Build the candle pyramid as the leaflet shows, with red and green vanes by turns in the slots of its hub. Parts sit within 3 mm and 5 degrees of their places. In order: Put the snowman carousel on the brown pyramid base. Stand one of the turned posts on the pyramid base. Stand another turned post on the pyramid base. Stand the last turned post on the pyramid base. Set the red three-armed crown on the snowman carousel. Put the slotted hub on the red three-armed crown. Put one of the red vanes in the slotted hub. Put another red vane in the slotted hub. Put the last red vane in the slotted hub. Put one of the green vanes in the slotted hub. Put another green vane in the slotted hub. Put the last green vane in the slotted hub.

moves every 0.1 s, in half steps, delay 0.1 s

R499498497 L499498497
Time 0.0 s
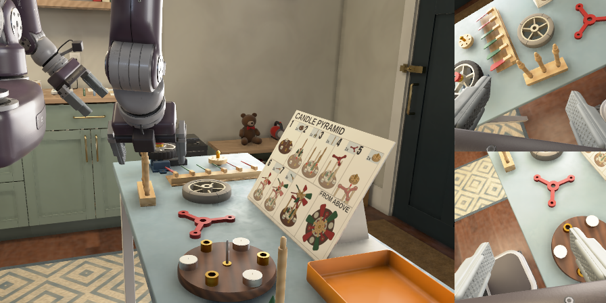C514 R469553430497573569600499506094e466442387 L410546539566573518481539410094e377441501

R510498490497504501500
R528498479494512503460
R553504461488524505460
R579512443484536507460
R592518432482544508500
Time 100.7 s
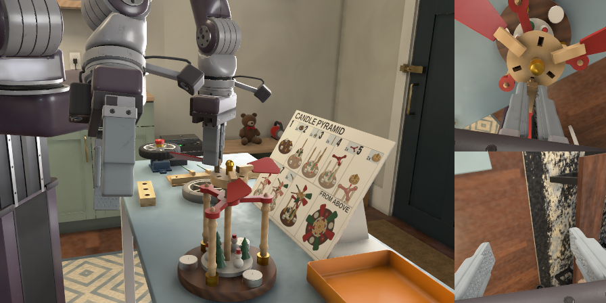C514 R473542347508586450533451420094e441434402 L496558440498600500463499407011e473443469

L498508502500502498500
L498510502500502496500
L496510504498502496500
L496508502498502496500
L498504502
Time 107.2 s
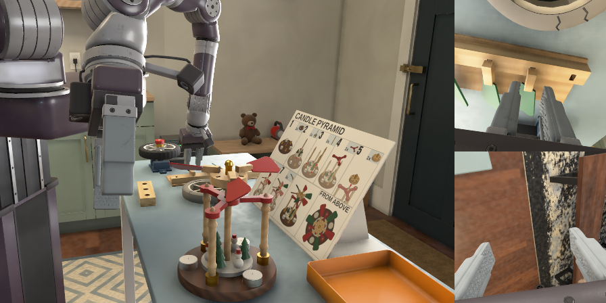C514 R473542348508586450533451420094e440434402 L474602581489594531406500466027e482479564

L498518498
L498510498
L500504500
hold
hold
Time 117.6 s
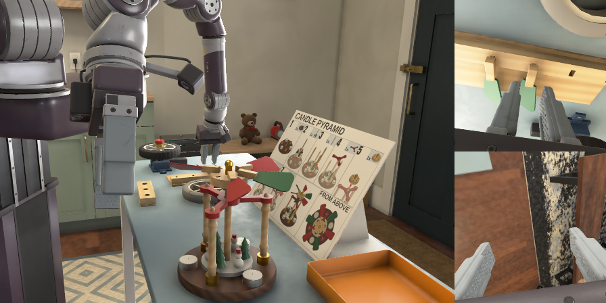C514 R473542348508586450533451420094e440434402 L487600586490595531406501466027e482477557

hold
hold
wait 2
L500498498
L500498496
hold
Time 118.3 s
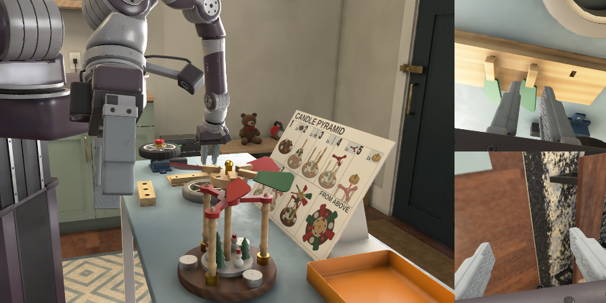C514 R473542348508586450533451420094e440434402 L488600586489594532406501466027e482478557

hold
hold
L498512500
L498526500
L498528498
L498522498
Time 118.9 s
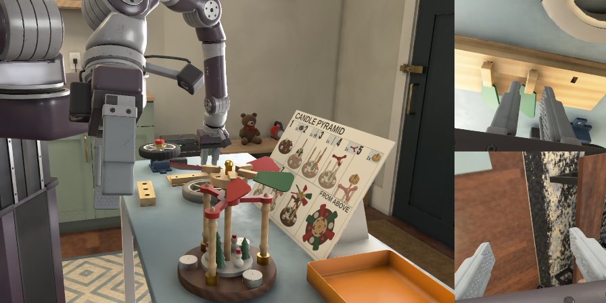C514 R473542348508586450533451420094e440434402 L488603586489594531406501466027e482481557

L498516500
L498512500
hold
hold
hold
L500500500500500500473
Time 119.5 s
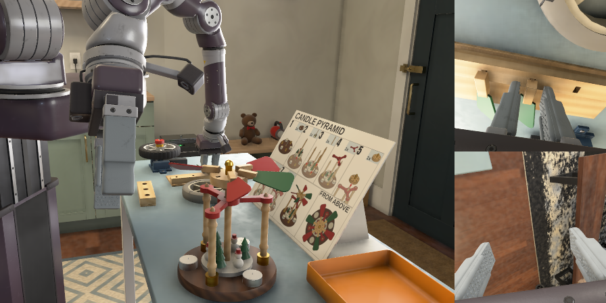C514 R473542348508586450533451420094e440434402 L488607586489594531406501466027e482485557

hold
hold
L498498498
hold
hold
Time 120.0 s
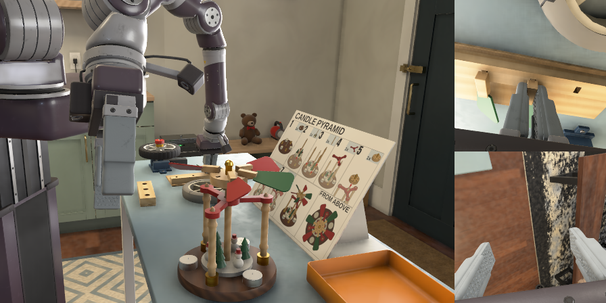C514 R473542348508586450533451420094e440434402 L488607586489594532406501466011e483486557

hold
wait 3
L498482496506500502500
L498464496512502503500
L498452494514504505500
L499446486511508507500
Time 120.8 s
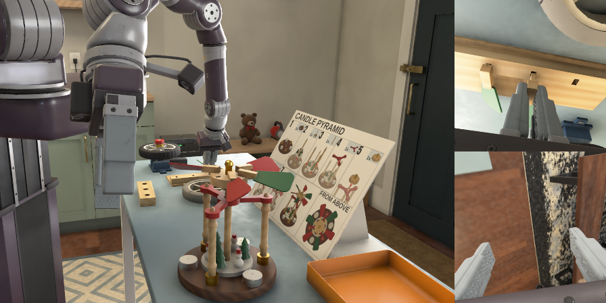C514 R473542348508586450533451420094e440434402 L488602585488592537406502467011e482483554

L503432464503528510500
L506420437495552516500
L506420415491570521500
L507428403490580523500
L507438397490586523500
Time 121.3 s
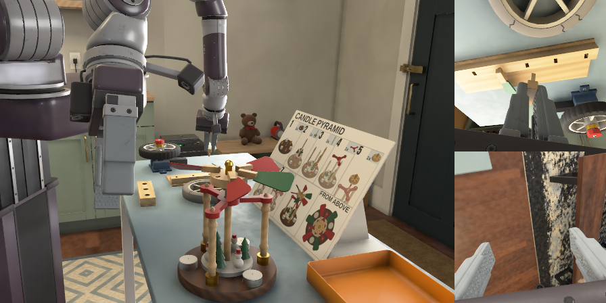C514 R473542348508586450533451420094e440434402 L490583570494591541401490509011e482465542

L508444395489590521500
L510446395489594519500
L510450393489596517500
L510452389489598515500e460446439
L510454387489598513500e454448445
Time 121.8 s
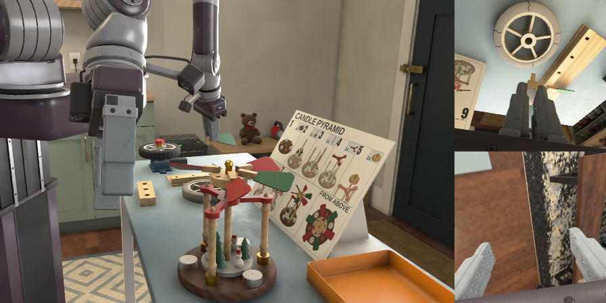C514 R473542348508586450533451420094e440434402 L493568541510594533446478581011e478447522

L510456385489600509500
L510458383486600507500
L509460381486600507500
L509460379486602505500
L509462375486602505500
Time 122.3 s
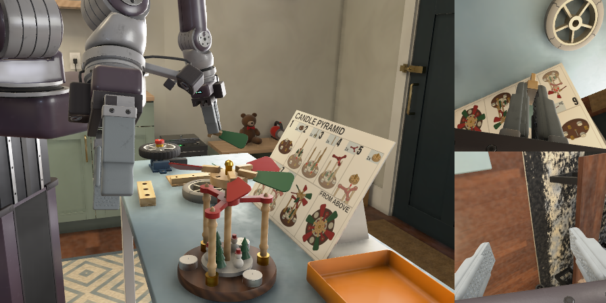C514 R473542348508586450533451420094e441434402 L495557509523597508534484593011e467435509

L507462373486600503500
L507464371484600503500
L505464369484602505500
L503466369484602505500e496512478
L501470370482600505500e512518471
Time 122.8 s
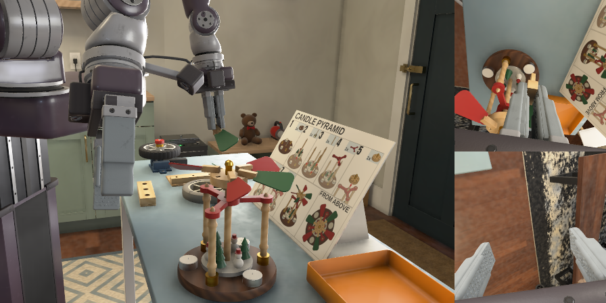C514 R473542348508586450533451420094e441434402 L497548474513597480596493528011e460431502

L501476372482600505500e529526460
L501482374482598507500
L500494382483592509500
L499508396483584509500
L498522422487566509500
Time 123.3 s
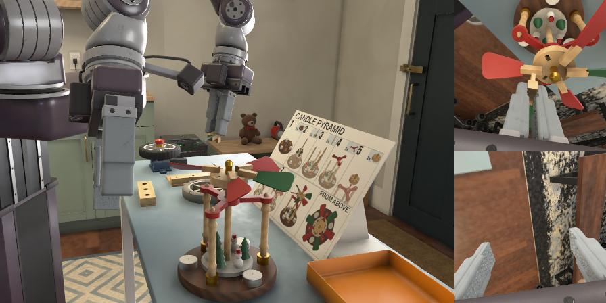C514 R473542347508586450533451420094e440434402 L497545441481594470582498443011e469439490

L496532448490544507500
L496530472494524504500
L497524490498510504500
L498512500
L498504502
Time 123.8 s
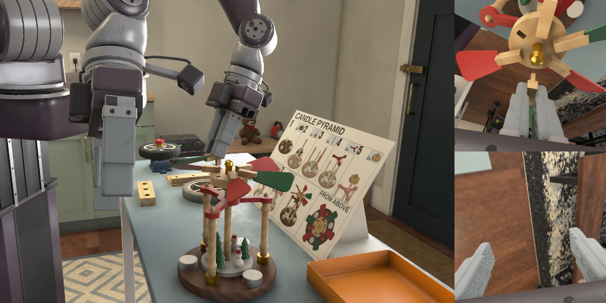C514 R473542347508586450533451420094e440434402 L496552431468591474562499422011e478451479

hold
hold
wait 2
L498498506
hold
L500498504
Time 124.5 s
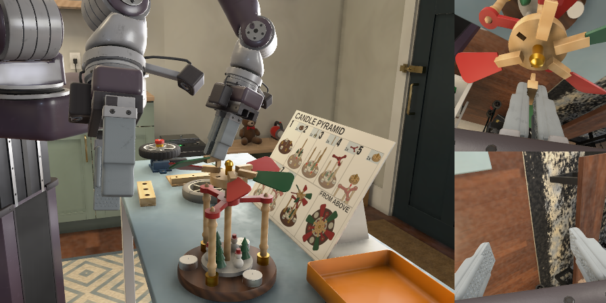C514 R473542347508586450533451420094e440434402 L497552431468591473562499422011e478451478

hold
L498498502
hold
L498504504
L498516504
L498520504
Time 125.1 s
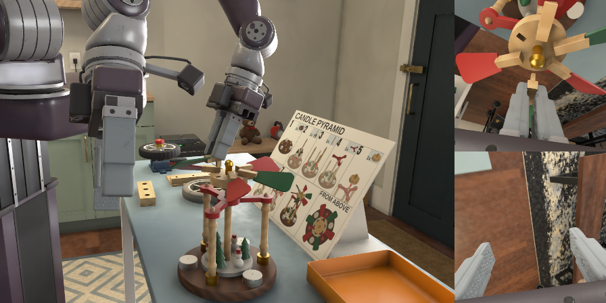C514 R473542347508586450533451420094e440434402 L497552431468591473562499422011e478452478

L498514502
L498510502
L498506502
L498504502
L498504502
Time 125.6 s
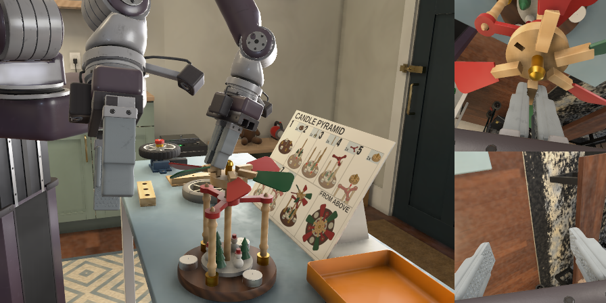C514 R473542347508586450533451420094e440434402 L497557431468591473562499422011e479454477

L498506502
L498508502
L498510504500502498500
L498510504
L498508502500502498500
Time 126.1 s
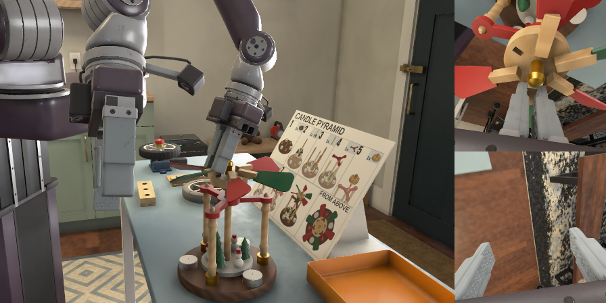C514 R473542347508586450533451420094e440434402 L497559431468591474562499421011e480456477

L498504502500502500500
hold
hold
hold
L498498502500500500510
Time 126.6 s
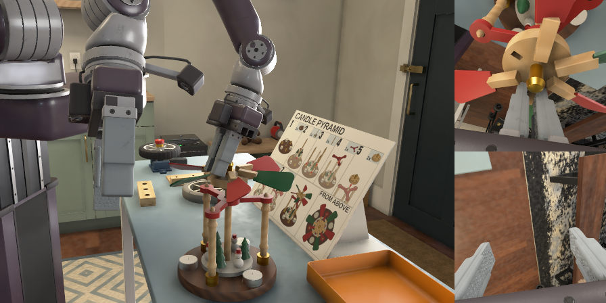C514 R473542347508586450533451420094e440434402 L497560431468591474561499421011e481457476

L498498502500500500507
hold
hold
hold
hold
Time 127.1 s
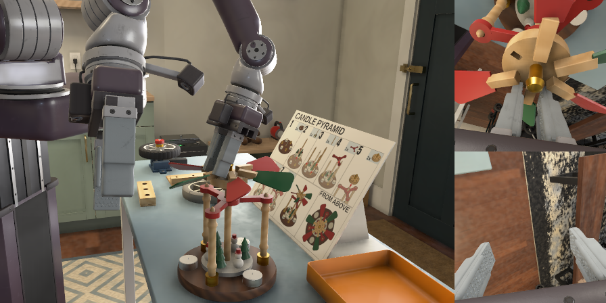C514 R473542347508586450533451420094e440434402 L497560431468591474561499421021e480457476

hold
hold
L498476504
L499452510500496500500
L499436538506476504500
L499436570515452509509
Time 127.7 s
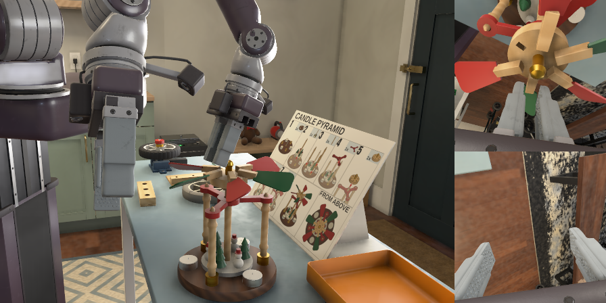C514 R473542347508587450533451420094e440434402 L497554433468591474564500423018e479453478

L501456598521434513500
L500484612525422516500
L500504618525416518500
L501516620523412518500
L501524620521410519500
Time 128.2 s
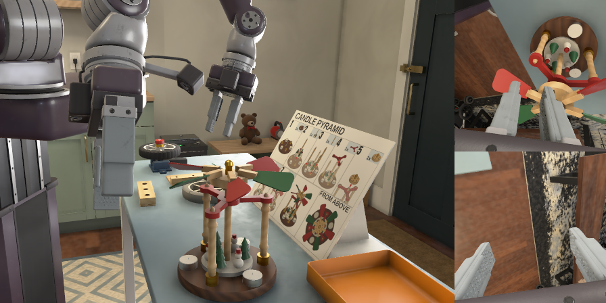C514 R473542347508587450533451420094e441434402 L498547460475592471596520482027e474440494

L499528620521410519500
L499530620521408519500
L499534620520406521500
L499538620516406521500
L501542620514404521500
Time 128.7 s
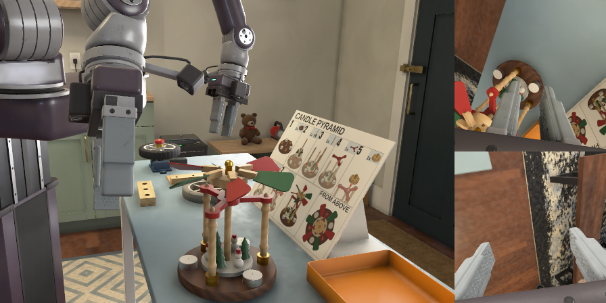C514 R473542347508587450533451420094e440434402 L499556492485594468570533563027e476440511

L501544620512404521500
L501544620512404521500
L501546620510404523500
L501548620508404524500
L500550618506406524500
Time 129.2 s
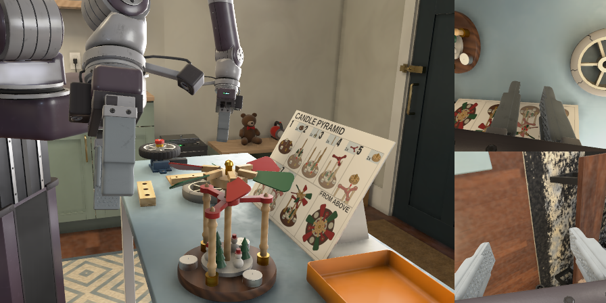C514 R473542348508586450533451420094e440434402 L499568525495594466487534593027e482447534

L503550620504406524500
L501552620502406524500
L500554618500408524500
L500554616498410522500
L502556616498412522500
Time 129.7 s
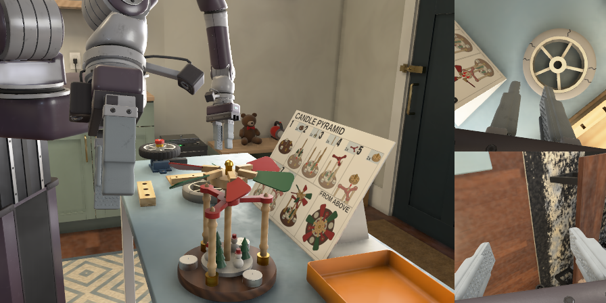C514 R473542348508586450533451420094e440434402 L500581557505593465415522547027e482461559

L502558614496414522500
L500558608494420523500
L500550590493434519500
L501542570495448514500
L499534546499466508500
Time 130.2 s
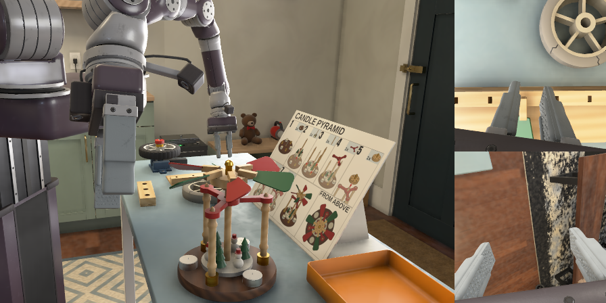C514 R473542348508586450533451420094e440434402 L501596584512592464402504479027e477480578

L498524526500480504500
L499512512500490502500
hold
hold
hold
hold
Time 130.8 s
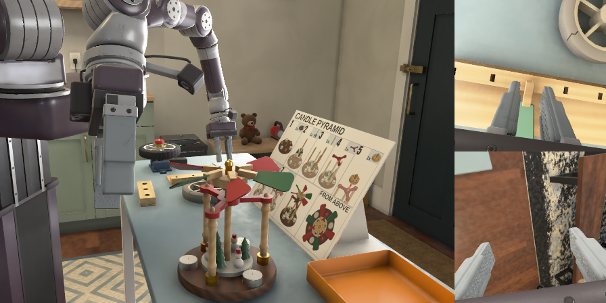C514 R473542348508586450533451420094e440434402 L501600590513592464406500466027e475487581

hold
L498498496
hold
L500498496
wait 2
L498512498
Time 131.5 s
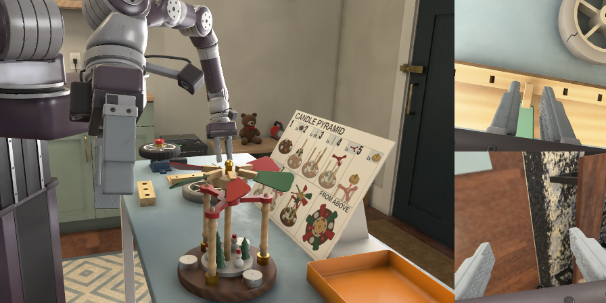C514 R473542348508586450533451420094e440434402 L501600589513592464406500466027e475487581

L498524498
L500526500
L500522500502498500500
L498518498
L498512498
